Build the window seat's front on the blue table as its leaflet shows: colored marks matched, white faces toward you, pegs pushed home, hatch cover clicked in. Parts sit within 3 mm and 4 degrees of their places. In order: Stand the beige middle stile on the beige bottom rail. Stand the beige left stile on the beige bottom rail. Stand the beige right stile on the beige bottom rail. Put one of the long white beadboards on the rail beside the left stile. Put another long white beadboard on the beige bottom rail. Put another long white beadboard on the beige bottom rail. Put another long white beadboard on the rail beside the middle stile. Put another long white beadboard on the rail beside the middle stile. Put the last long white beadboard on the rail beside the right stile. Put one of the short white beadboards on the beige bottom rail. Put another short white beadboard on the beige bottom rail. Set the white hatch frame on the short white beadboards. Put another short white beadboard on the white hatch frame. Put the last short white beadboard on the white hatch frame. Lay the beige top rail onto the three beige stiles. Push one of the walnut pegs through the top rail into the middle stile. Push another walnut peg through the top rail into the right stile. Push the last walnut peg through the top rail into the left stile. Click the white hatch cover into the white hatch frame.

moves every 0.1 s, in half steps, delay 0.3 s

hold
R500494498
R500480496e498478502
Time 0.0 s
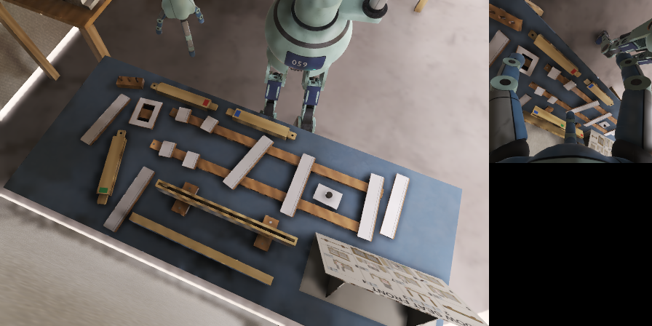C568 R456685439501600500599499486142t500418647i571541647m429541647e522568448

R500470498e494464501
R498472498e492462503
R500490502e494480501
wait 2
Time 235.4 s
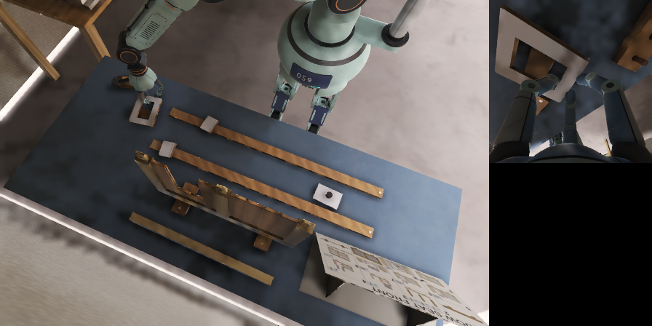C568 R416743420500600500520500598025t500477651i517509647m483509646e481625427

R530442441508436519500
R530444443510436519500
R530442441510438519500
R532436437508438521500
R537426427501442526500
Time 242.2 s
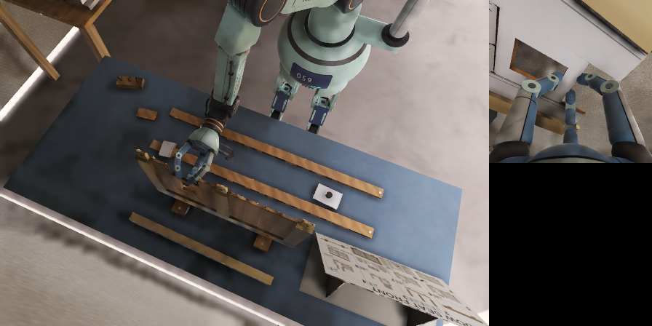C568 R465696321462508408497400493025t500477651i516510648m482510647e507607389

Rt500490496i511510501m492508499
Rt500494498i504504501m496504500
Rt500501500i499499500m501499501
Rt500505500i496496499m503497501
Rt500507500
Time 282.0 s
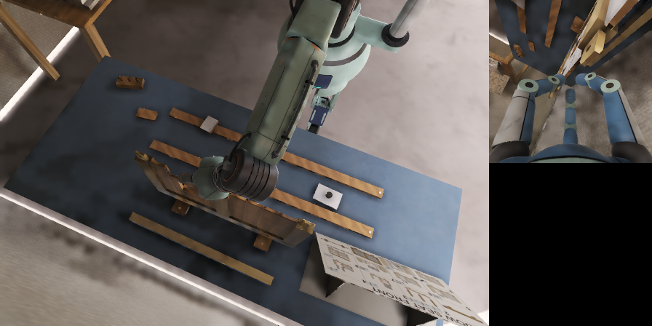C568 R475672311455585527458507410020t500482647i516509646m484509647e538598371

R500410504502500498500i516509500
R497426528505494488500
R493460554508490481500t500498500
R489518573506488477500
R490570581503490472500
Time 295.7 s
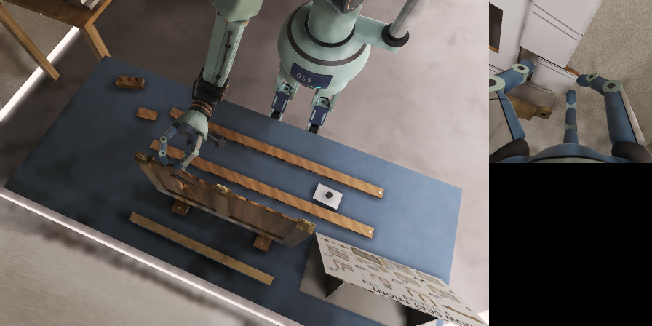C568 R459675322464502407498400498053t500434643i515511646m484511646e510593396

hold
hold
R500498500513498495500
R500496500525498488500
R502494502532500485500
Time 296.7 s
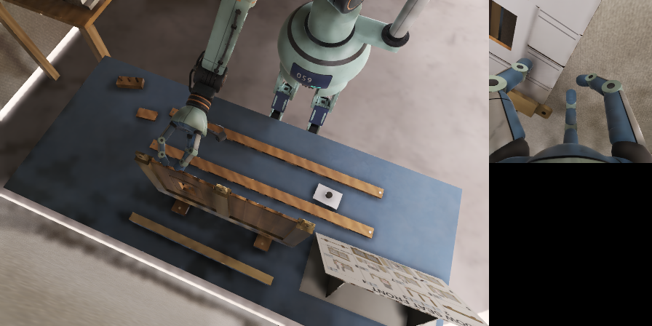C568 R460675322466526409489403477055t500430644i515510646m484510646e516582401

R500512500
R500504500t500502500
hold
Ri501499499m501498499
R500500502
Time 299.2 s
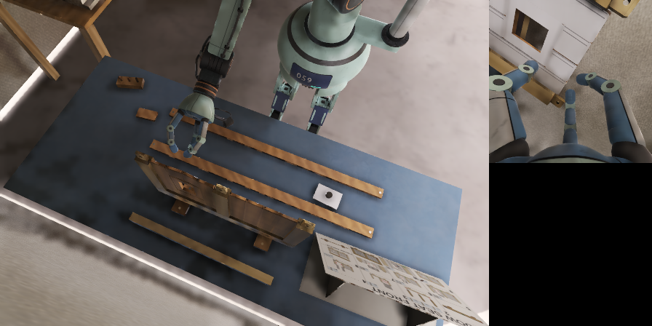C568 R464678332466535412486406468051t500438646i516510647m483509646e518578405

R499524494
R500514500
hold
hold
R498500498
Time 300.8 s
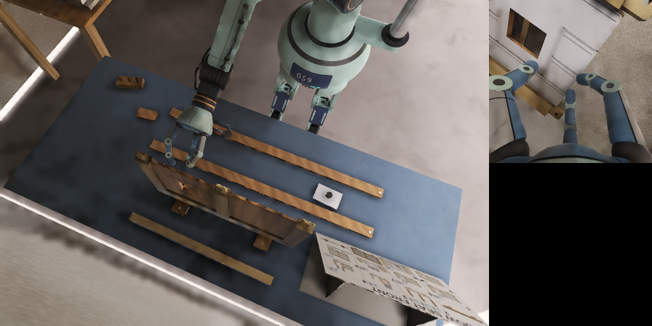C568 R462680326464538415486407465051t500438646i516510647m483509646e520579401

hold
hold
R508500517
R516500538
R522498557
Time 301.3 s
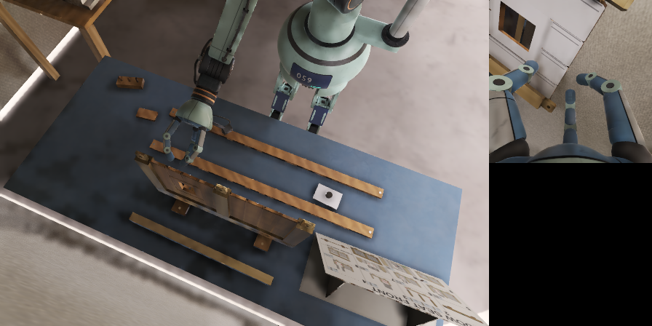C568 R463675326464538415486407465051t500438646i516510647m483509646e522576403

R529498569
R529500569
R526500563
R519502548
R513502531
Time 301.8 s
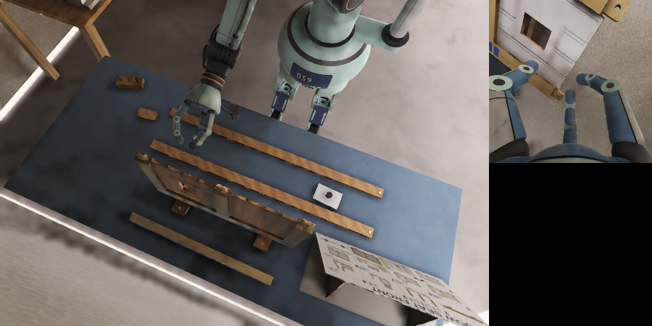C568 R468675340464538415486407465051t500438646i516510647m483509646e523572408

R507500515
hold
hold
hold
B501498500
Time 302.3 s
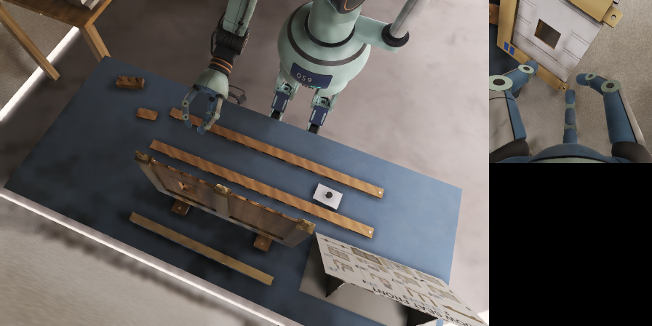C568 R472674349464537414486407465051t500438646i516510647m483509646e524570413

B502495500
R498502500 B504491500
B506487500
B508483500
B509480500
B510477500
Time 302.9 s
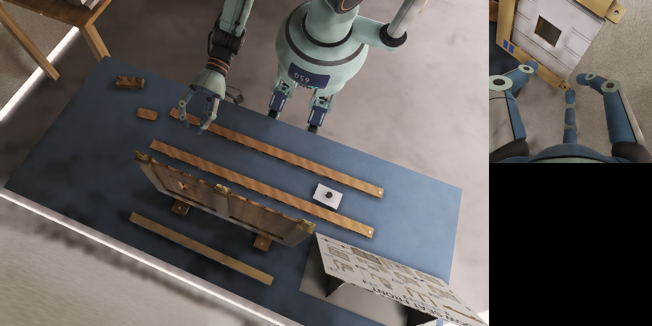C568 R469675349464537414486407465051t500438646i516510647m483509646e521570413

B511475500
B513472500
B514469500
B515467500
B516465500
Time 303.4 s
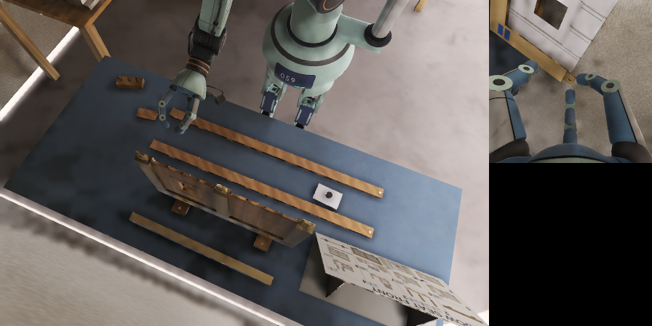C568 R456675349464537414486407465051t500438646i516510647m483509646e509570413

B516464501
B516463501
B517463500
B517462500
B517462500
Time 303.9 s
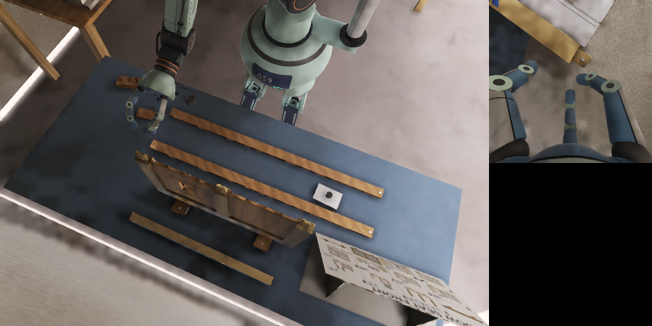C568 R435675348464538414486407465051t500438646i516510647m483509646e488570412

B517462500
B517463500
B516465500
B515467500
B514468500
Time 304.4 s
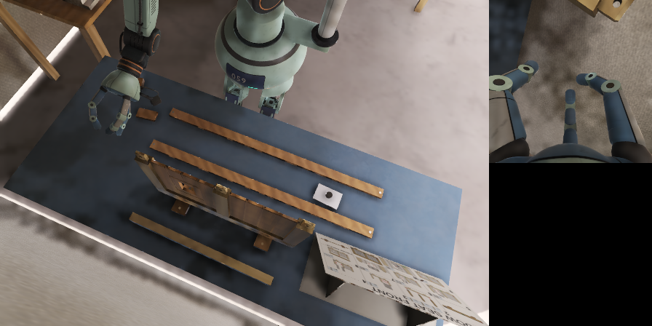C568 R412675347464538414486407465051t500438646i516510647m483509646e465570411

B513470500
B513472500
B512475500
B510478500
B508481500
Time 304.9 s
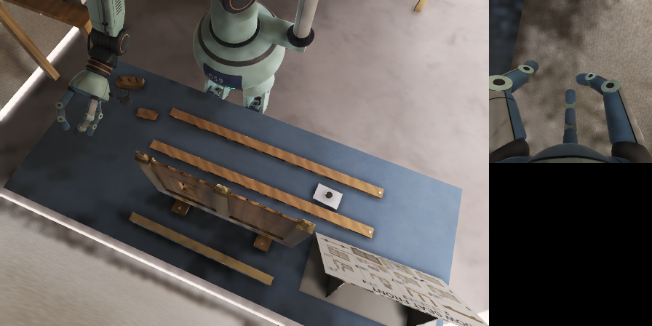C568 R392675346464538414486407465051t500438646i516510647m483509646e445570410

B507485500
B505489501
B504492501
hold
hold
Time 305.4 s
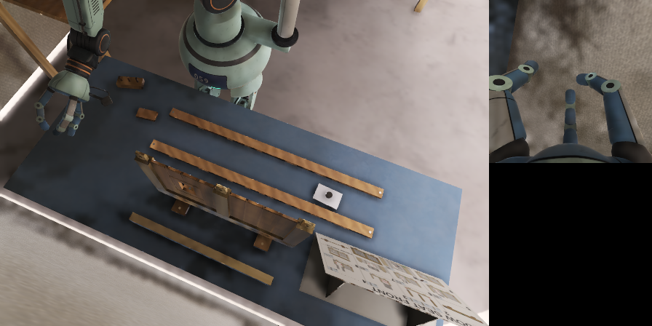C568 R381675346465538414486407465051t500438646i516510647m483509646e433570410

hold
R502474500t500511500i512507499m488507500
R500446500t500517500
R502418498502498502500i511506500
R511406495507496507500t500512500
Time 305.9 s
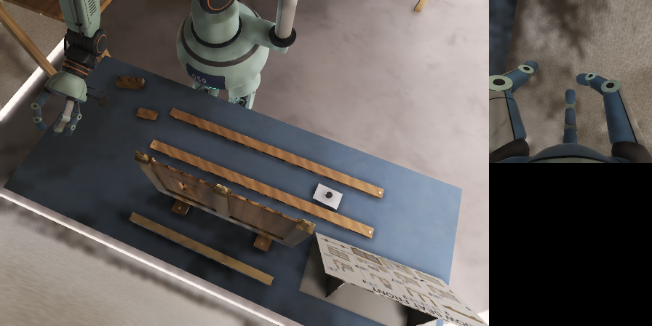C568 R380674345465538414486407465051t500438646i516510647m483509646e431570410

R526420483518490524500t500512500
R541448472530482539500t500512500
R548478467538478546500t500503500i495497499m506497499
R550500465540474546500t500511496i482489492m518490493
R552512463540472546500t500505499i494496498m506497499
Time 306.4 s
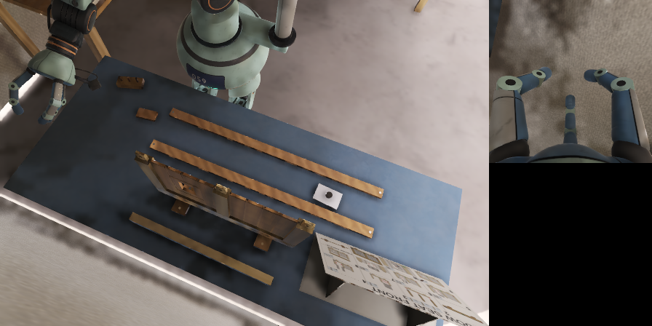C568 R383654343464541416500410456054t500461647i528516647m471516646e448558418

R550514465540470544500t500502501i505503502m495503502
R552516465540466542500i511507504
R556514461540464540500
R567516452543462534500
R578520444545462529500
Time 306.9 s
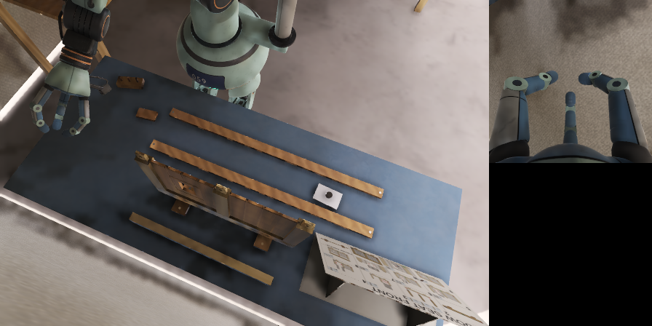C568 R397655334464555425549442435040t500469646i523513645m477513646e460554420

R591526435545468517500
R606530426547474509500
R604530426547472513500
R599530432547464517500
R582524446542456518500
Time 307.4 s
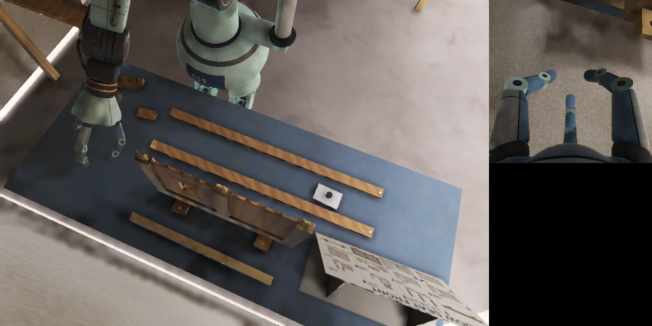C568 R418661320471575440580485442049t500467647i528517646m472516647e465554415

R567520456538450518500
R556516461535446516500
R554516461535444514500
R554516459535440510500
R552516461532442505500
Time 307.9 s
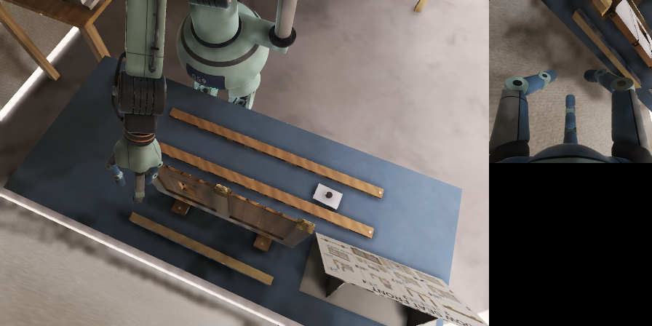C568 R442668305474590464596519479049t500467647i528517646m472516647e469561399

R554516461530440503500
R554516461530438501500
R552518459528436499500
R552522459525436494500
R552532461521438490500
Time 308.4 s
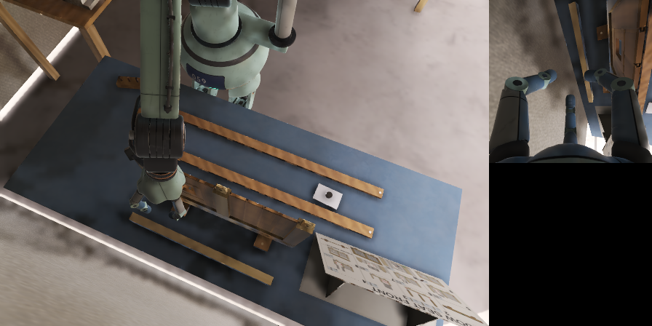C568 R457672295483597482589523539049t500467647i528517646m472516647e472570385

R550550463519438488500
R539578470515448489500
R528602479509462491500
R515612489503480494500
R504614496500492496500
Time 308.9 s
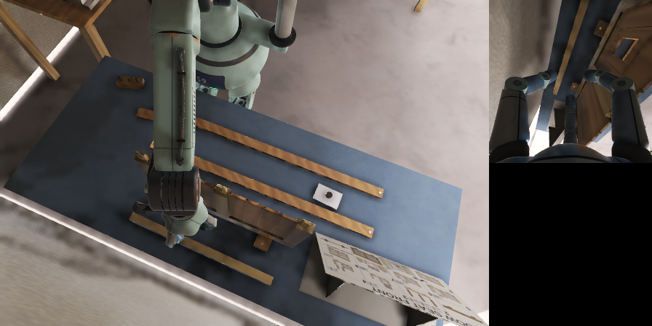C568 R471682285496600498552504585049t500467647i528517646m472516647e475586369

R500612500
R500612500
R498610500
R498596500
R500572500
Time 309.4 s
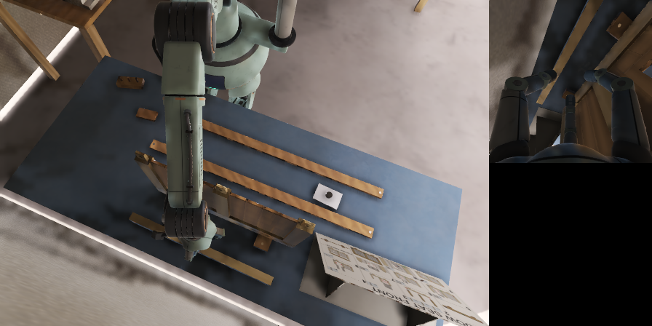C568 R475713283501600502539498592049t500467647i528517646m472516647e475604358

R500546500
R500522500
hold
hold
R484514498
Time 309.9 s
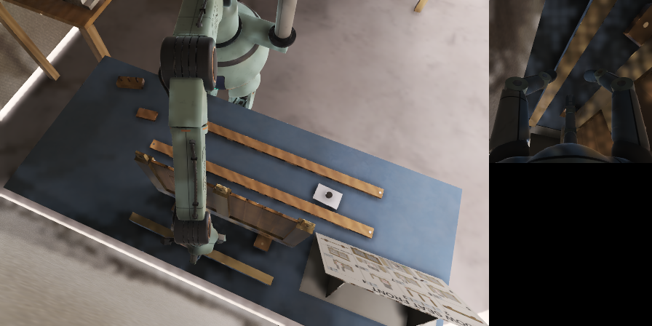C568 R475733283501600501539499592049t500467647i528517646m472516647e475619352

R472528495
R478538496
R492542499
R498540500
R500532500
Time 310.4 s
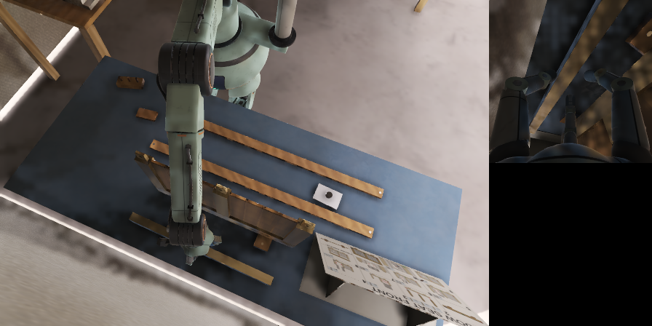C568 R471738282501600501540499592049t500467647i528517646m472516647e473622352

R500516500
hold
hold
hold
Rt500511500
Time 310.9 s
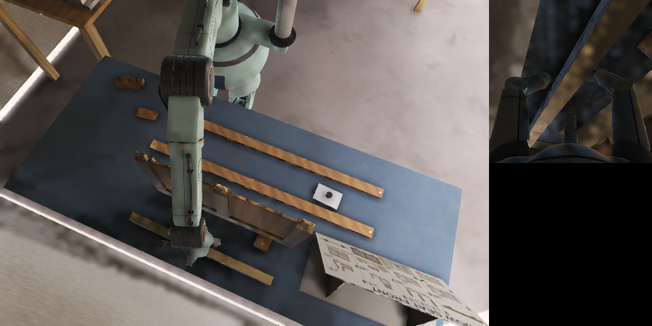C568 R470745282501600501540499592049t500467647i528517646m472516647e473630350

Rt500511501
Rt500517497
Rt500518494
R500502500500502500500t500520492
Rt500520491
Rt500519492
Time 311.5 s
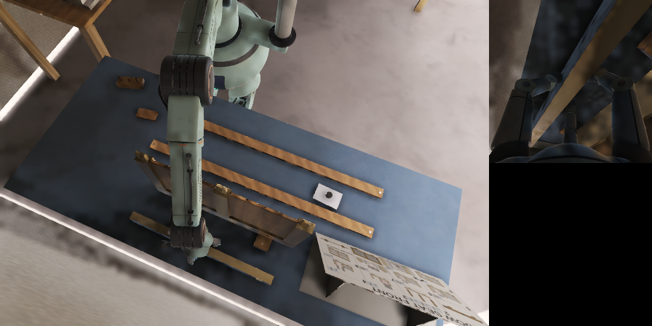C568 R470745282501600501540499592042t500478647i528517647m472517647e473629350

Rt500518491
Rt500518491
Rt500518491
Rm500492499
hold
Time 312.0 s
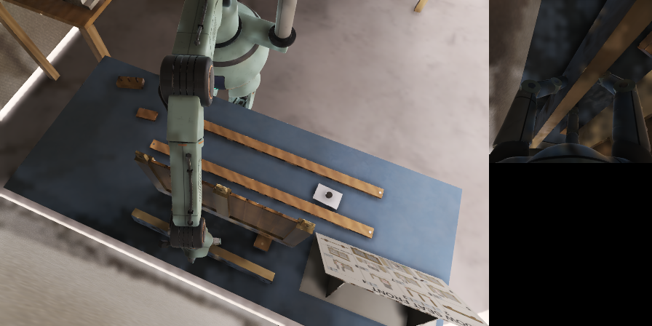C568 R470745282500600501540499591042t500487645i528524647m472524647e473630350

R502498502
R502478502
R500450500
R500422498
R500402500502500500500
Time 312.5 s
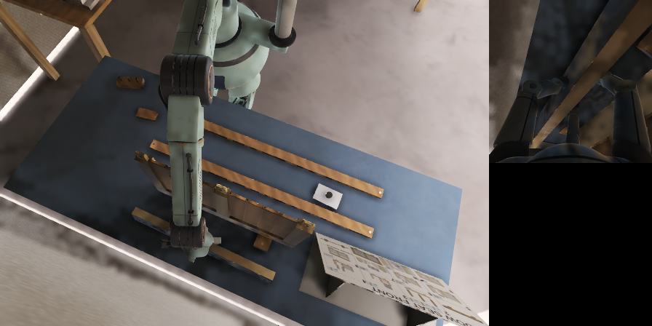C568 R470745282501600501540499592043t500489645i528526647m472525647e473629350

R500390500504500498500
R502386502506500499500
R502386502506500499500
R500386502504500496500
R500386500504498496500
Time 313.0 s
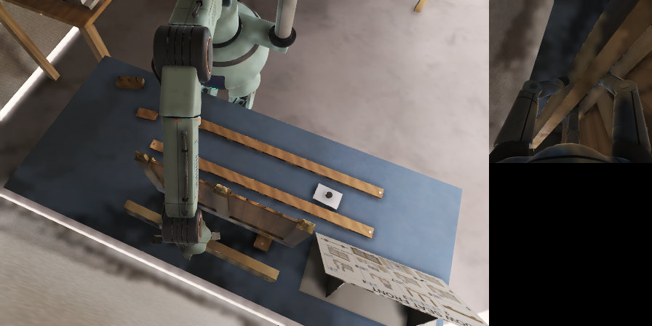C568 R470721282501600502540498591043t500489645i528526647m472526647e473614354

R500388502506498499500
R502388500506500499500
R502386500
R500386502504500496500
R502388504506502497500
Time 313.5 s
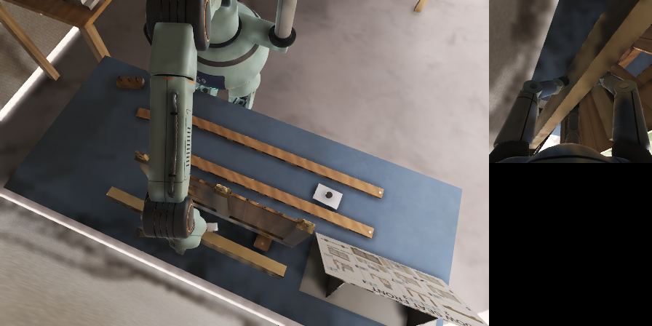C568 R471690283503600506540493592043t500489645i528526647m472526647e473599360

R505392513506510499500
R512400523504522498500
R520430540502540498500
R525462553502556498500
R528482557502562498500
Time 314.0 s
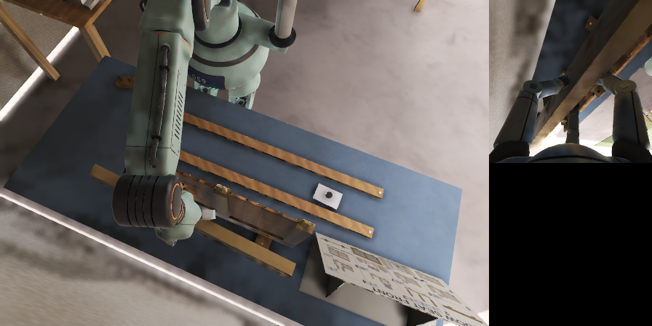C568 R472660285505599510545489589043t500489645i528526647m472526647e473592364

R528490557502560500500
R526492557502562500500
R527494555500562498500
R527496553500562498500
R525496553502562500500
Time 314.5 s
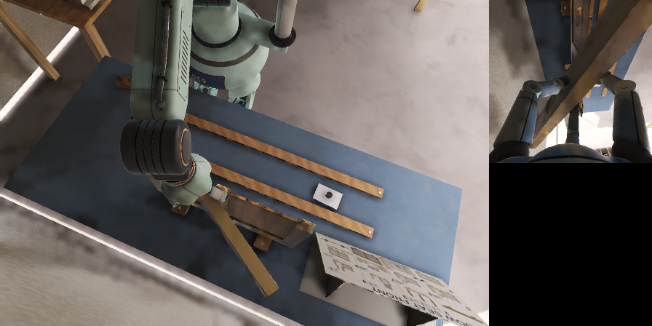C568 R479652299510599507584488554043t500489645i528526647m472526647e474575379

R523496547502562500500
R522498538502562500500
R519498530502562500500
R514498521500560498500
R511498513500560498500
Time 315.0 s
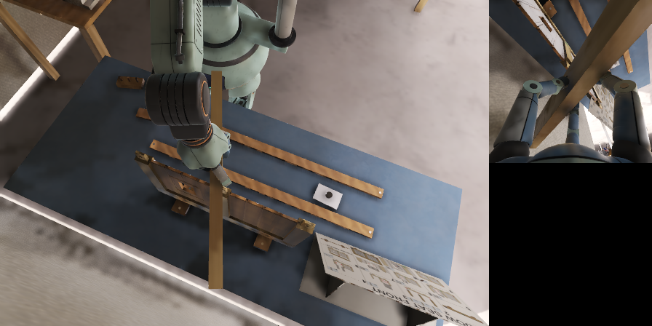C568 R486652313511599500599489497043t500489645i528526647m472526647e476563394

R509498507500562500500
R508498501502562500500
R506498499502560498500
R505498494500560500500
R503498492500560500500
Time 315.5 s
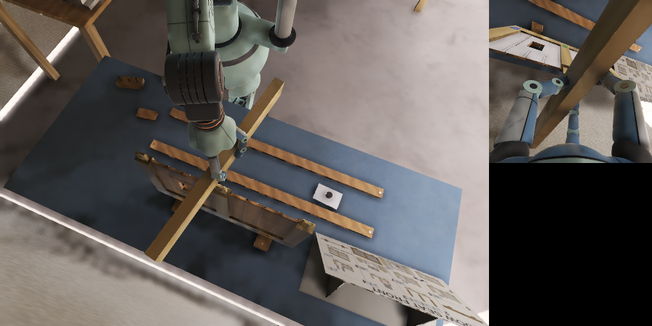C568 R489652317509599494581489442043t500489645i528526647m472526647e477559402

R503498490500562500500
R501500486500562500500
R500502484500562500500
R500502482500562500500
R500502482498560500500
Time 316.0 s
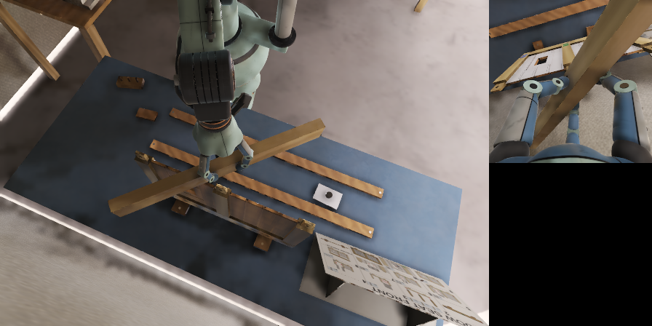C568 R490652315504599490536490407043t500489645i528526647m472526647e478559402

R500502482498560500500
R499508486500556500500
R499516486500548500500
R499526492498528500500
R498530498
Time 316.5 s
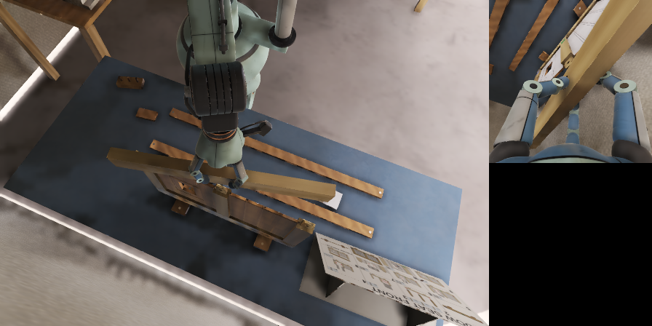C568 R490653310497599490478489403043t500489645i528526647m472526647e480561398

R500518502500502500500
hold
hold
R500498500
R500500500
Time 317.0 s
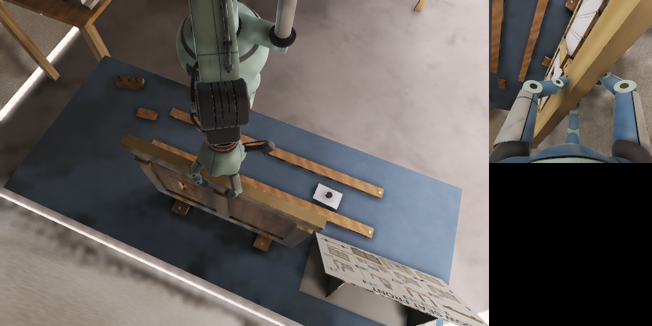C568 R490659308495599490461489409043t500489645i528526647m472526647e481563394

R500506502498498502500
R499512506496498502500
R501514508494498501500
R501512506496498504500
R502508504498498502500
hold
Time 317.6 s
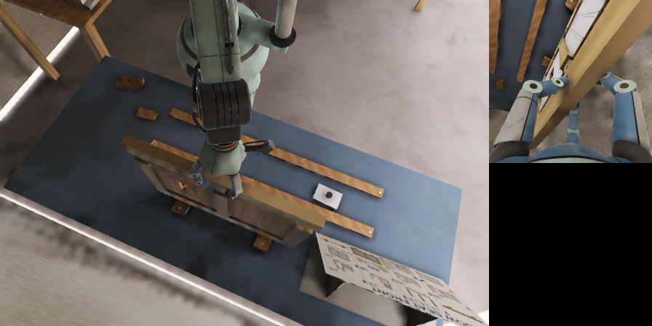C568 R490662309495599488462487408043t500489645i528526647m472526647e481563394

hold
hold
R500498502500502500500
hold
hold
hold
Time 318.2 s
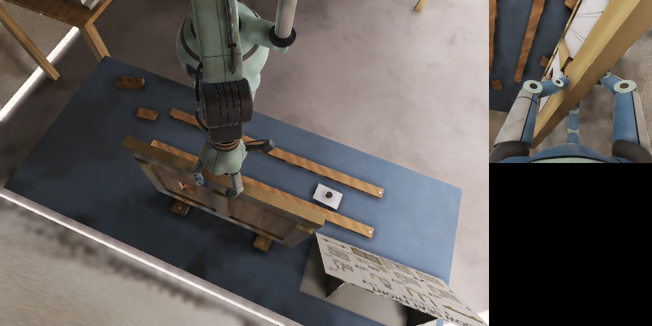C568 R490663309494599486463485408043t500489645i528526647m472526647e481562395

R500502500
R500508500
R500510502
R500508500
R500508500
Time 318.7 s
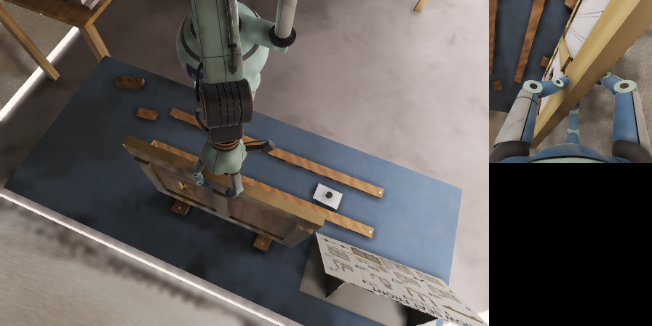C568 R490664310494599486463485408043t500489645i528526647m472526647e481562395

R500510500
R500510500
R500508500
R500508502
R500510502
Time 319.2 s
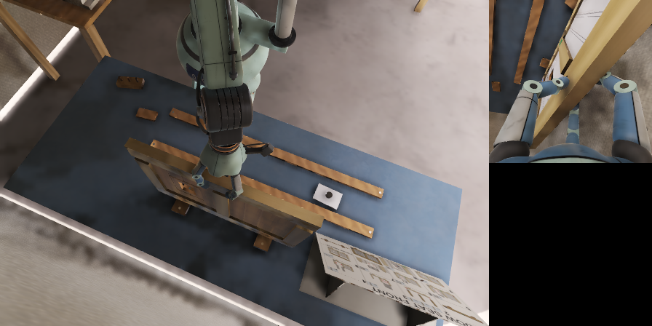C568 R490667310494599486463485408043t500489645i528526647m472526647e481563394

R500510500
R500510500
R500508500
R500508500
R500508500
